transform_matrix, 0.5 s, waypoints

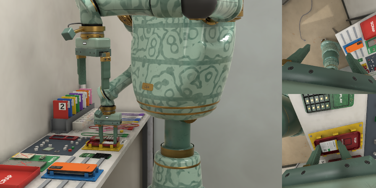R 96 -331 32, 1 1 -100, 68 -73 0, 49. L 442 134 360, 0 0 -100, 0 -100 0, 110. Base. Camera 1001 1070 503, -60 -78 -16, -79 61 0
right matrix: 0.732 0.681 0.008 0.096 0.681 -0.732 0.007 -0.331 0.010 0.000 -1.000 0.032; gripper: 0.049
left matrix: 1.000 0.000 -0.001 0.442 0.000 -1.000 0.000 0.134 -0.001 0.000 -1.000 0.360; gripper: 0.110
base: 0.000 0.000 0.000

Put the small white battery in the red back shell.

right matrix: 0.738 0.675 0.007 0.095 0.675 -0.738 0.007 -0.330 0.010 0.000 -1.000 0.033; gripper: 0.064
left matrix: 1.000 0.001 0.000 0.442 0.001 -1.000 0.001 0.135 0.000 -0.001 -1.000 0.360
